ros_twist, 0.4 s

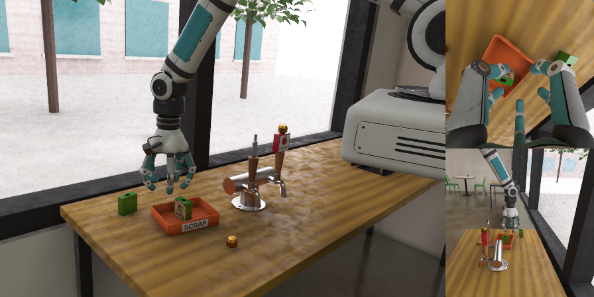R 616 3 104, 0 0 -100, 71 -71 0, 71, tips 0 -42 147, 39 -13 147, 26 36 147, -27 37 146, -39 -12 147. Base. Camera 86 707 464, 45 -85 -28, -87 -48 7

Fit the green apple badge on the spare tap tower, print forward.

twist: {linear: {x: 0.204, y: 0.081, z: -0.009}, angular: {x: 0.01, y: -0.01, z: -1.77}}
gripper: {position: 0.068}
thumb: {thumb_x: 0.000, thumb_y: 0.000, thumb_z: 0.000}
index: {index_x: 0.000, index_y: 0.000, index_z: 0.000}
middle: {middle_x: -0.003, middle_y: -0.002, middle_z: 0.001}
ring: {ring_x: 0.005, ring_y: -0.006, ring_z: 0.001}
little: {little_x: 0.000, little_y: 0.000, little_z: 0.000}
cmd_vel: {linear: {x: 0.000, y: 0.000}, angular: {z: 0.000}}
